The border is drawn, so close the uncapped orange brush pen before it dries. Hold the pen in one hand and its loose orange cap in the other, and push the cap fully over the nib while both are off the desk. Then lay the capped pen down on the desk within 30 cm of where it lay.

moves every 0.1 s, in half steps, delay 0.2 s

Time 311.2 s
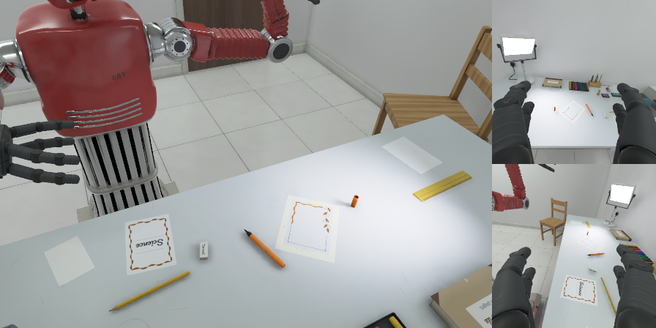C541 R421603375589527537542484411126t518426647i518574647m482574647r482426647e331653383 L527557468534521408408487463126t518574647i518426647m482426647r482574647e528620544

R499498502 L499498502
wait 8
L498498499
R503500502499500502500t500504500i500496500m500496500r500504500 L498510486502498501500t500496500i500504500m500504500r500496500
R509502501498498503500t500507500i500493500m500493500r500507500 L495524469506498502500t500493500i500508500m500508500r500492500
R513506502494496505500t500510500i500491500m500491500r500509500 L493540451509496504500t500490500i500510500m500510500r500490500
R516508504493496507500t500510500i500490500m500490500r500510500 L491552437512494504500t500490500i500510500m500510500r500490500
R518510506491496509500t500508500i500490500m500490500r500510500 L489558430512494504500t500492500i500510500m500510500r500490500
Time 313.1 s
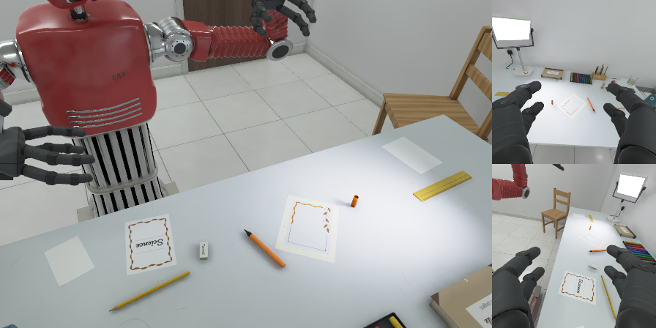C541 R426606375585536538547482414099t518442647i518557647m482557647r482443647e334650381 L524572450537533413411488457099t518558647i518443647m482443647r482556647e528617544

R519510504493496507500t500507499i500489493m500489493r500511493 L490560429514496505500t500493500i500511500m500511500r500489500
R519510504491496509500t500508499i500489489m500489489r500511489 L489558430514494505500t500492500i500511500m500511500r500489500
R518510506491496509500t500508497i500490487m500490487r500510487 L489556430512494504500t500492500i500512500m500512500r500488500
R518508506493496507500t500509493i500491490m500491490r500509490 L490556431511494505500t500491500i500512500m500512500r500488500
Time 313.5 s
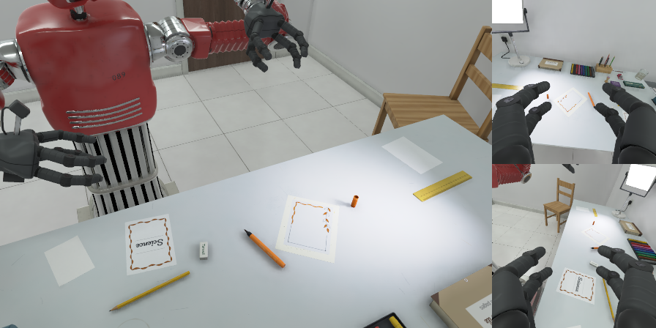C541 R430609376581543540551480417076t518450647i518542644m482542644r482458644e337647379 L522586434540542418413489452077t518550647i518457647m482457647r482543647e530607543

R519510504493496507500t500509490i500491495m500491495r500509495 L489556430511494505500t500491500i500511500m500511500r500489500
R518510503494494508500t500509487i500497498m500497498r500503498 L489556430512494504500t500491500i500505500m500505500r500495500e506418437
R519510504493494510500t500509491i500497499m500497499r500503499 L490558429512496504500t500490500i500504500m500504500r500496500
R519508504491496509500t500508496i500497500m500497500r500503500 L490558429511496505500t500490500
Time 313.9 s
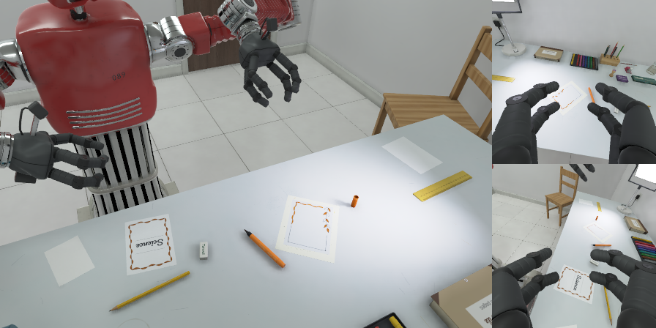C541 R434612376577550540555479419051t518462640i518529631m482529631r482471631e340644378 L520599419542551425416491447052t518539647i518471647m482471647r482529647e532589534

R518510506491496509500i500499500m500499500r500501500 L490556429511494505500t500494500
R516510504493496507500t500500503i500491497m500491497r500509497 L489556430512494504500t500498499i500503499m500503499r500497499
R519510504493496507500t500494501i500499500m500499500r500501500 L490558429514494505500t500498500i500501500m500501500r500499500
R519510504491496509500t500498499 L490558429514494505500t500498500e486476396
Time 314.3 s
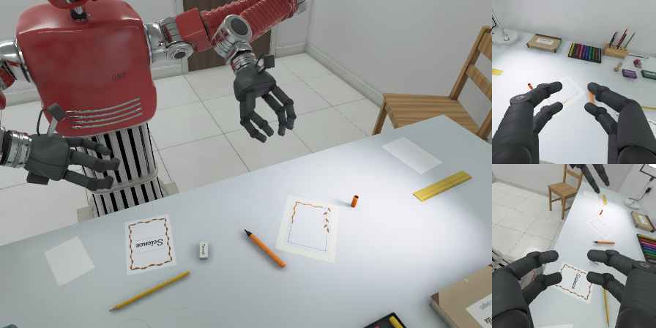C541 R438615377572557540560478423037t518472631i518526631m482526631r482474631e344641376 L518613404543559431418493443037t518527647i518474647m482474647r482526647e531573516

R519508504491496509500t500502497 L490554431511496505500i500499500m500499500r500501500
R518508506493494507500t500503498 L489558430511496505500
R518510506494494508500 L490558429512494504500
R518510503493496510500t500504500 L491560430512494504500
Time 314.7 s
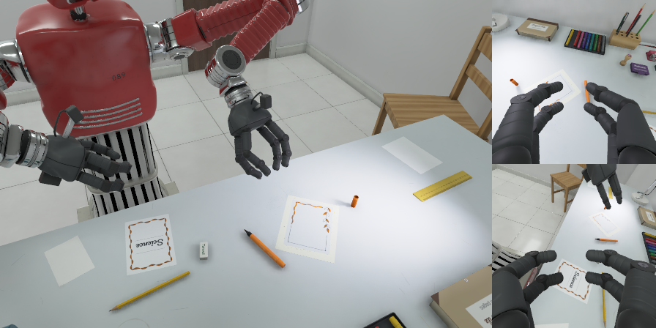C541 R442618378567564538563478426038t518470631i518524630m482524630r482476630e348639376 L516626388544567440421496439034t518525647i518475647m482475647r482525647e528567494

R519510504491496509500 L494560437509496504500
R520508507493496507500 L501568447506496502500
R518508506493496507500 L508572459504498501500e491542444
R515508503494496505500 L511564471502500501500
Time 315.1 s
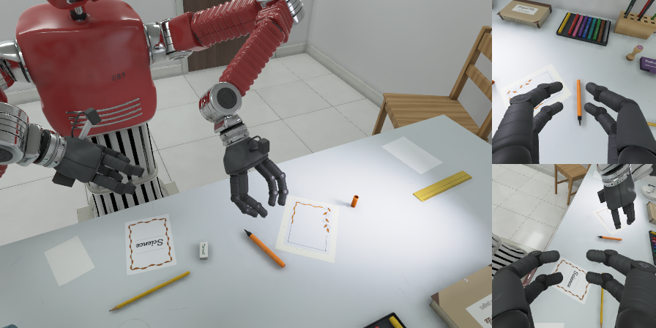C541 R446621378561570537568478430034t518474630i518525631m482525631r482475631e353636375 L514640373544573448424499435034t518525647i518475647m482475647r482525647e521568473

R512504504495498504500 L513546485
R505500504498498503500 L506522495
hold
R499498502500500500500 L499498502
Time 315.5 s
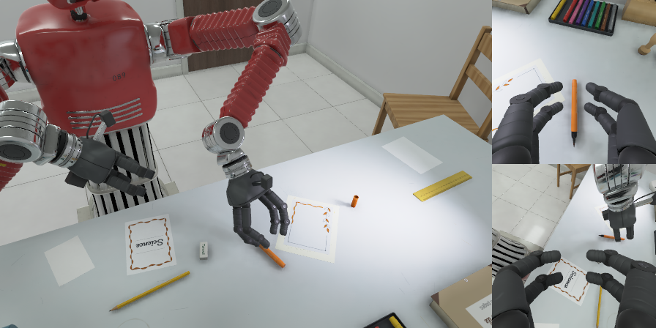C541 R449623379557574536570478432033t518475630i518525631m482525631r482475631e356634375 L516654366544575450425500434034t518525647i518475647m482475647r482525647e520575464

hold
hold
hold
R498496503 L499494502
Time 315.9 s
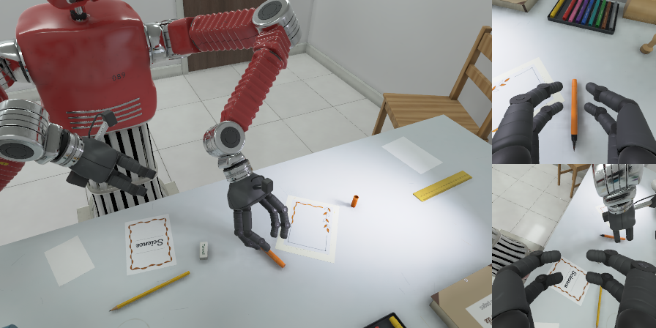C541 R449624379557574536571478433033t518475630i518525631m482525631r482475631e357633375 L516655366544574449425500434034t518525647i518475647m482475647r482525647e520576464

R498494503 L499492502
L500492503
hold
hold
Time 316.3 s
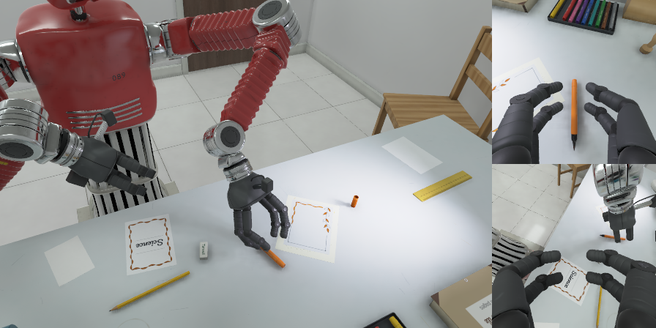C541 R449623379557574536571478433033t518475630i518525631m482525631r482475631e356633375 L516655366544574449424500434034t518525647i518475647m482475647r482525647e520575464

hold
L498510499500498500500t500497500i500503500m500503500r500497500
L500524497t500496499i500505499m500505499r500495499
L500532497500498500500t500488496i500516495m500516495r500484495
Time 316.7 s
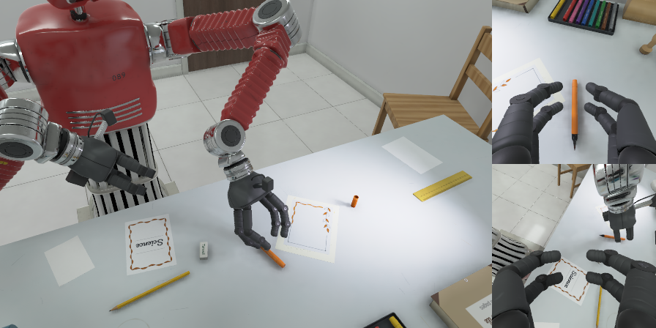C541 R449623379557574536571478433033t518475630i518525631m482525631r482475631e356633375 L517654366544574449424500434034t518525647i518475647m482475647r482525647e520575464

L500530497t500499500i500501500m500501500r500499500
L498520499t500496499i500506499m500506499r500494499
L499514502t500505502i500494503m500494503r500506503
Lm500495502r500505502
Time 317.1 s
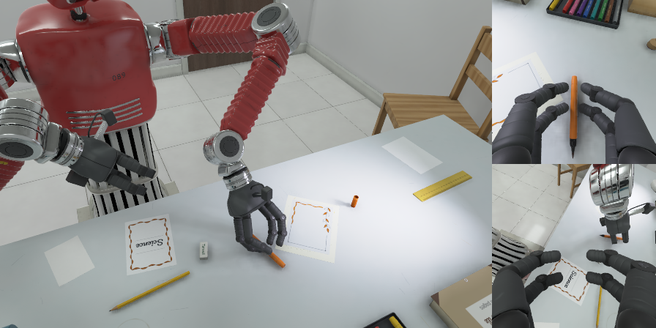C541 R449623379557574536571478433033t518475630i518525631m482525631r482475631e356633375 L517661365544574450425500433016t518517645i518485644m482485644r482515644e519578461

Lm500494502r500507502
Li500498500m500493502r500508502
Lm500492502r500508502
Lm500491503r500509503
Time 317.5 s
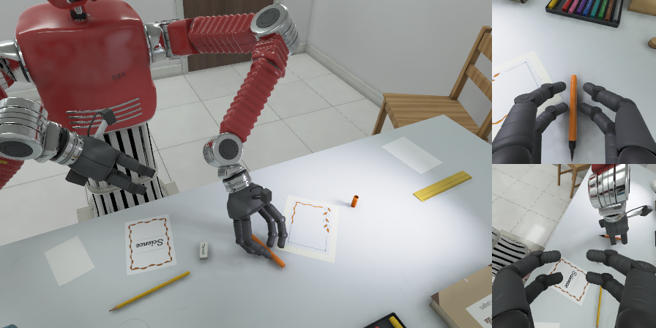C541 R449623379557574536571478433033t518475630i518525631m482525631r482475631e356633375 L516662365545574450425500433026t518521646i518480647m482483645r482517645e519579461

L500504503m500491503r500509503
L500500503t500498500i500502500m500496502r500504502
Lt500495500i500505500m500502501r500497501
Lm500504500
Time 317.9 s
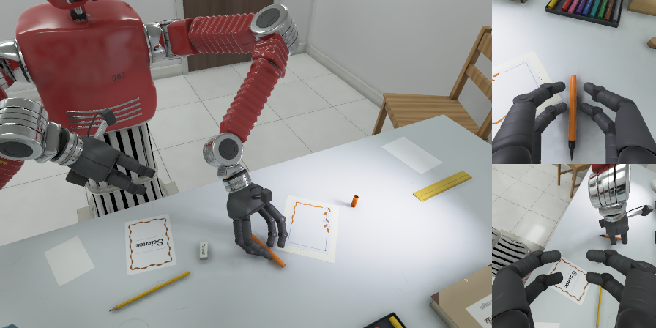C541 R449623379557574536571478433033t518475630i518525631m482525631r482475631e356633375 L516661365544574450425500433027t518522647i518479647m482481646r482519646e519579461

Lt500495500i500505500m500505500r500495500
Lt500495500i500505500m500505500r500494500
Lt500495500i500505500m500505500r500494499
Lt500495500i500505500m500505500r500494499
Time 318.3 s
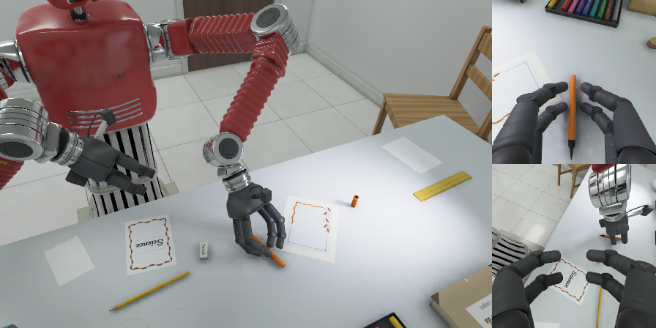C541 R449623379557574536571478433033t518475630i518525631m482525631r482475631e356633375 L516661365544574450425499433016t518516647i518484647m482483646r482518647e519579461

Lt500495500i500505500m500505500r500494499
Lt500495500i500505500m500505500r500495500
L500502503t500495500i500505500m500501500r500501500
Lt500498500i500503500m500501500r500499500
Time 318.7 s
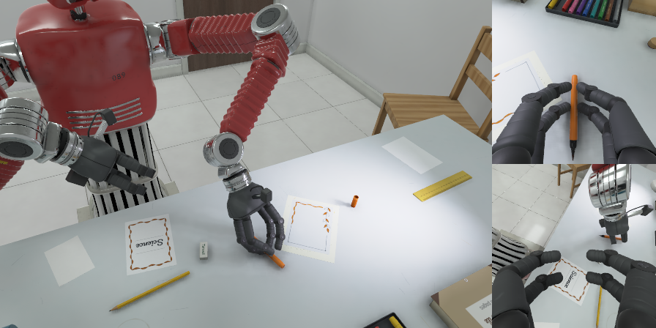C541 R449623379557574536571478433033t518475630i518525631m482525631r482475631e356633375 L516661365544574450425500433004t518510647i518489647m482488647r482513646e519579461

Lt500498498i500505497m500506497r500494497
Lt500494496i500510494m500512495r500488495
L499496502t500490495i500515492m500517492r500482492
L499490502t500497499i500505498m500508498r500492498
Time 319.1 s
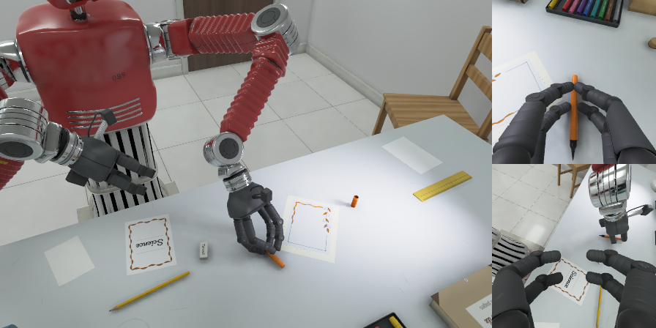C541 R449623379557574536571478433033t518475630i518525631m482525631r482475631e357633375 L516661365545574450425500433000t518507647i518493647m482489647r482513647e519579461

L499480502t500499500i500502500m500504499r500495499
L500474503t500500499i500501499
L500468503t500499499i500502499m500505498
L500468500
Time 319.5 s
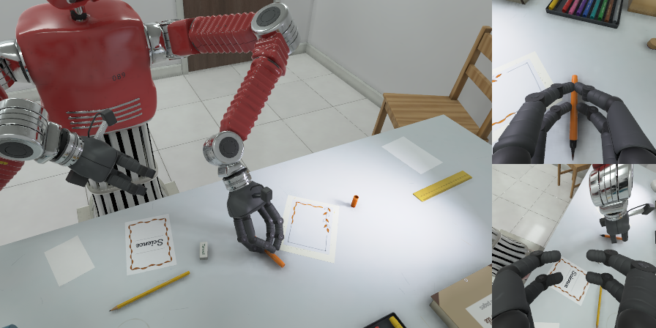C541 R449623379557574536571478433033t518475630i518525631m482525631r482475631e357633375 L516660365544574450425500433000t518506646i518494646m482489647r482512647e519578462

L500480500
L500490500
Li500503499
L499496502
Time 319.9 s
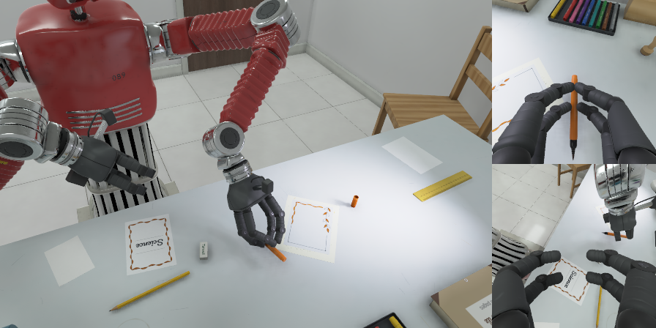C541 R449623379557574536571478433033t518475630i518525631m482525631r482475631e357633375 L516655365544574450425500433000t518507646i518493646m482489647r482512647e519575463

L498496503
L493496510500508500500
L486496517500516500500e515502523
R500496503 L477496528500526500500e524504539
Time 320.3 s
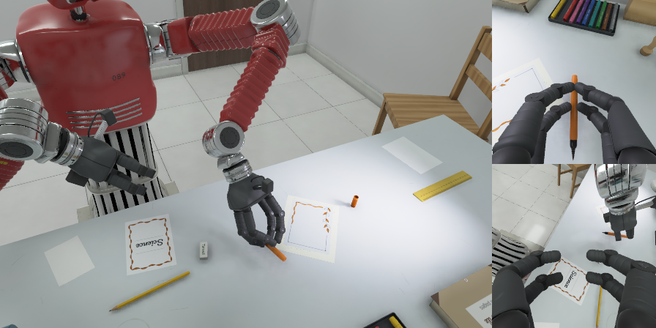C541 R449623379557574536571478433033t518475630i518525631m482525631r482475631e357633375 L516655365544574450425500433000t518507646i518494646m482489647r482512647e519575463

L470498535500534500500
L468498538500538500500
L469494537500540500500t500498499
L469494537500538500500
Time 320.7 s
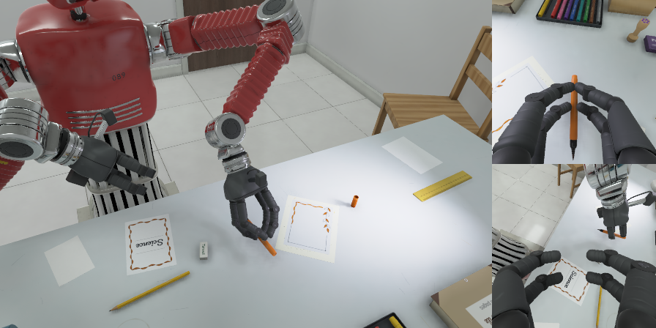C541 R449623379557574536571479433033t518475630i518525631m482525631r482475631e357633375 L512655370535574443415500448000t518507646i518494646m482489647r482512647e523575471

L469496537500538500500
L469496537500538500500
L469496537500538500500
L469496537500538500500
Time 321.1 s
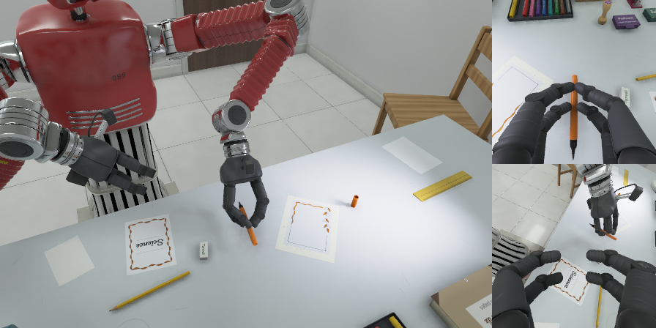C541 R449623379557574536571478433033t518475630i518525631m482525631r482475631e357633375 L505654378518574435403500474000t518507646i518494646m482489647r482512647e528575482

L467496535502538501500
L468496534499540502500
L470496535499538502500
L470502535500538500500e498484520
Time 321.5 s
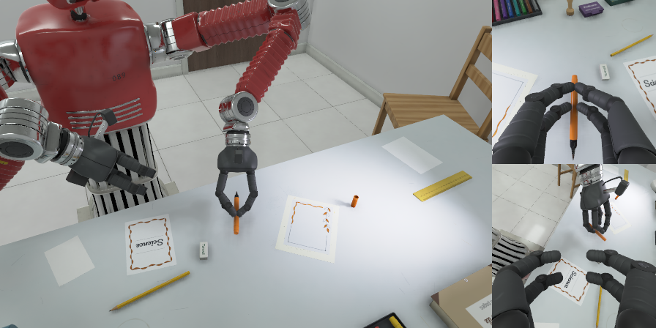C541 R449623379557574536571478433033t518475630i518525631m482525631r482475631e357633375 L497654385499574433400500503000t518507646i518494646m482489647r482512647e530574491

L472508529501534498500e496484509
L480518520500522500500e498496499
L492526511500510500500e502506494
L496526505e504514491
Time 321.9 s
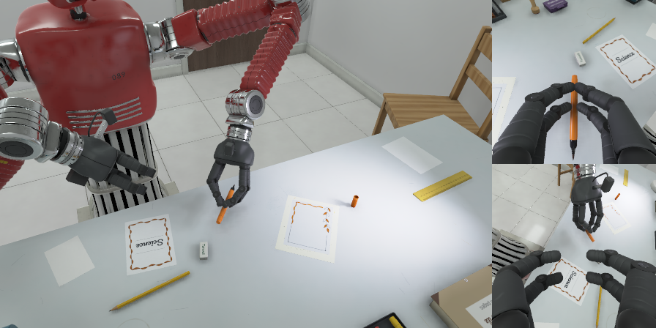C541 R449623379557574536571478433033t518475630i518525631m482525631r482475631e357633375 L491655392480574436404500530000t518507646i518494646m482489647r482512647e530571496

L499518502500502500500e504518491
L499512502
L499506502
L499502502
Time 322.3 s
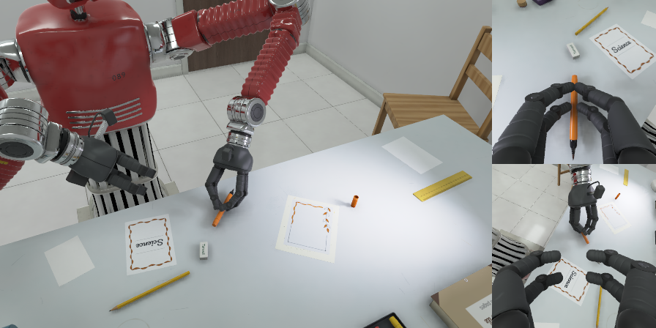C541 R449623379557574536571478433033t518475630i518525631m482525631r482475631e357633375 L489660393477574437406500534000t518507646i518494646m482489647r482512647e530573495

hold
hold
Lt500499500i500501499m500503498r500496498
Lt500507500i500493500m500496499r500503499
Lt500515501i500485501m500489500r500510500
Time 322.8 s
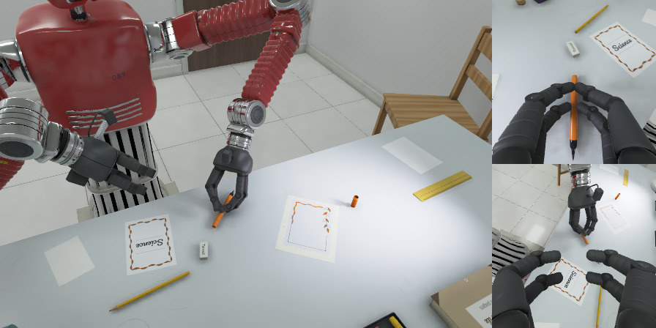C541 R449623379557574536571478433033t518475630i518525631m482525631r482475631e357633375 L489661394477574437406500534000t518507646i518494646m482489647r482512647e531574495

Lt500517501i500483501m500487501r500513501
Lm500487501r500513501
Lm500490500r500510500
Lt500501500m500492500r500507500
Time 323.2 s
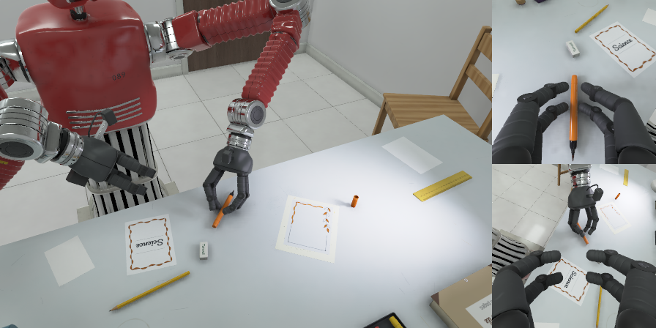C541 R449623379557574536571478433033t518475630i518525631m482525631r482475631e357633375 L489661394477574437406500534023t518521647i518482646m482481646r482519646e531574495

Lr500505500
R503500502499498502500 L499486502t500503500i500496500m500493501r500507501
R512506504494498505500 L499464502
R523512506490494510500 L514444505498494499500m500499500r500501500
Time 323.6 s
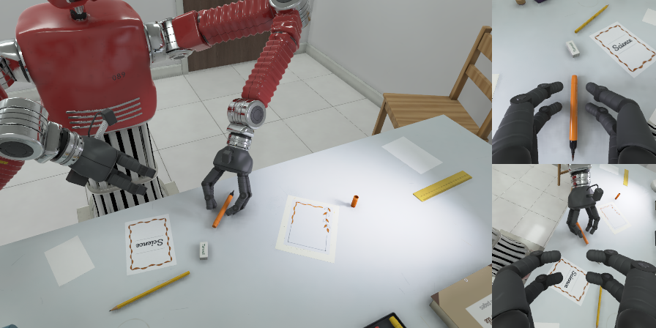C541 R449623379557574536571478433033t518475630i518525631m482525631r482475631e357633375 L489661394477574437406500534034t518525647i518476646m482472646r482527646e531574495

R531516508488492513500 L539440511497482498500m500503500r500497500
R537522510487492515500 L560454516496472499500m500504500r500496500
R540524509484490516500e534460500 L570472519493466500500
R539524508484490516500e533454499 L576484521494462498500
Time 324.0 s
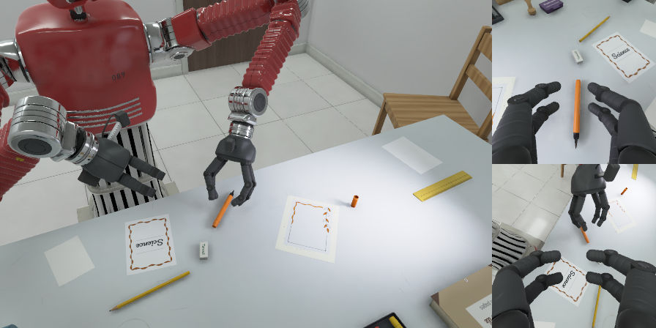C541 R454626379550580534575480437033t518475630i518525631m482525631r482475631e362630375 L493652395482574435404501528040t518528647i518472647m482469647r482531647e530570501

R539522508484492516500 L578488522492462497500
R539524508486492517500 L576490521492462497500
R540524509483490517500 L578490519492462497500
R540524509483490517500 L579490520492462497500
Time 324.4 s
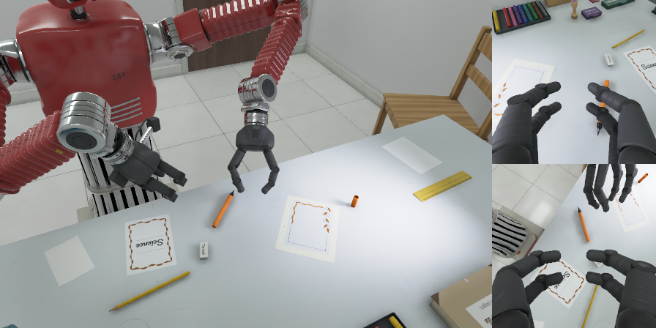C541 R462632381538589527581482445033t518475630i518525631m482525631r482475631e370622376 L510648398500570429400503502040t518528647i518472647m482472647r482528647e533577513

R540524509484490516500 L579490520492462497500
R539522508485492514500 L576490518494462498500
R539524508484492516500 L576490518494462498500
R540524509484490516500 L576490521492462497500
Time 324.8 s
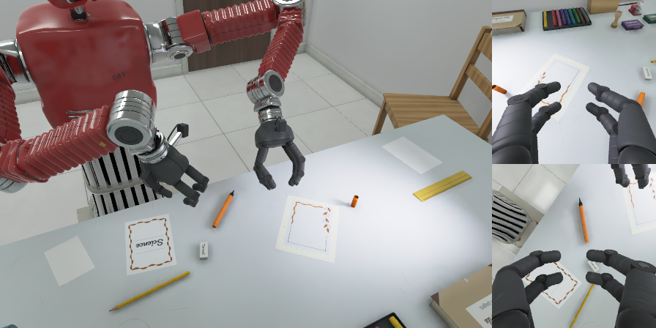C541 R470639382524595519587488453033t518475630i518525631m482525631r482475631e382616380 L528647402522566428403503474040t518528647i518472647m482472647r482528647e534585521

R541524512486490517500 L576490521492462497500
R539526511486490517500e557462544 L578490519492462497500
R540530509484492516500e557462551 L579490517494462498500
R533538506486494512500 L578498515494464498500
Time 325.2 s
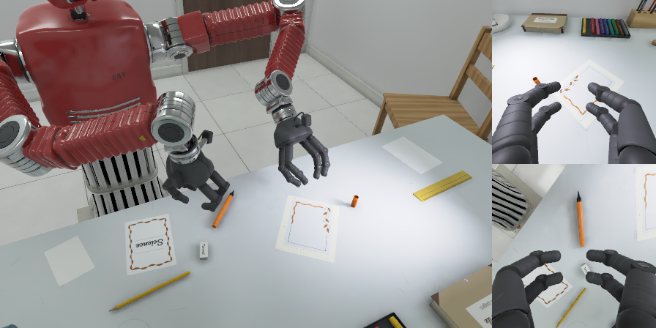C541 R479645383511599510591494460033t518475630i518525631m482525631r482475631e395610388 L545645406542562434415502448040t518528647i518472647m482472647r482528647e534588523

R521552508490494507500 L580510508492466497500
R510558503495496504500 L566528501495474496500
R504546501 L543536492498486499500
R500526503 L521530491
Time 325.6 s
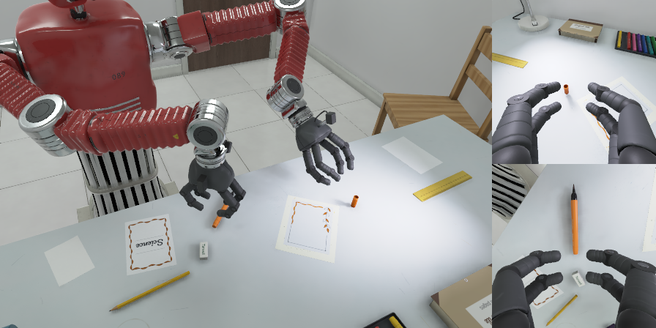C541 R485654385501600501594500466033t518475630i518525631m482525631r482475631e405607398 L563645409559558444431500427040t518528647i518472647m482472647r482528647e535587520

R498510503 L506514495
hold
hold
hold
